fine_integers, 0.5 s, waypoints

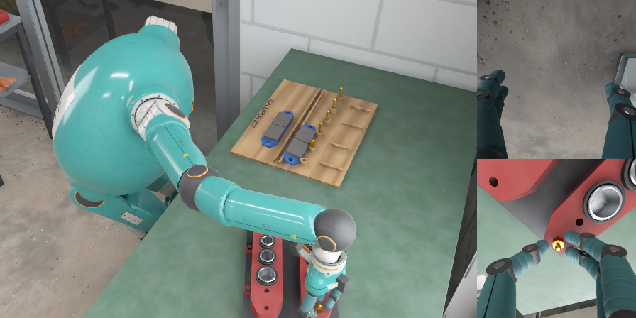R 398 -733 919, -1 0 -100, 77 64 0, 21, tips 0 -19 146, 12 19 146, -12 19 147. L 85 354 217, 0 0 -100, 0 -100 0, 126, tips 0 75 145, 12 -74 147, -12 -74 147. Base. Camera 191 -1252 1812, 7 73 -68, 100 -10 0
39768,-73272,91947,-13287,-28408,47,2085,0,-1919,14571,1151,1867,14647,-1151,1884,14665,8506,35361,21712,-31366,11,37,12610,0,7513,14545,1151,-7407,14654,-1151,-7406,14654,0,0,0

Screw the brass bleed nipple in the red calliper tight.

39749,-73471,91947,4897,-31013,50,2115,0,-1931,14569,1152,1897,14684,-1151,1853,14658,8524,35392,21713,-31416,-15,-20,12610,0,7515,14544,1151,-7406,14654,-1152,-7407,14654,3,-7,0
